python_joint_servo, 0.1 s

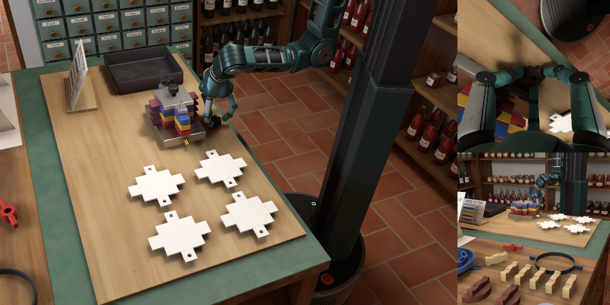R joints -26 -3 103 -39 -92 -104, 373 64 43, 0 0 -100, -58 81 0, 40, tips 0 -29 152, 24 14 152, -25 14 152. Torso joints 811. Base. Camera 363 1169 856, -3 -76 -65, -100 -1 6
arm.servo_j([-0.450, -0.055, 1.802, -0.685, -1.601, -1.816])
arm.gripper.move(0.040)
arm.move_thumb(0.000, -0.029, 0.152)
arm.move_index(0.024, 0.014, 0.152)
arm.move_middle(-0.025, 0.014, 0.152)
torso.move(0.811)
base.move(0.000, 0.000, 0.000)

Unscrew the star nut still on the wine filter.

arm.servo_j([-0.441, -0.035, 1.922, -0.691, -1.703, -1.912])
arm.gripper.move(0.045)
arm.move_thumb(0.000, -0.031, 0.152)
arm.move_index(0.026, 0.015, 0.152)
arm.move_middle(-0.027, 0.016, 0.153)
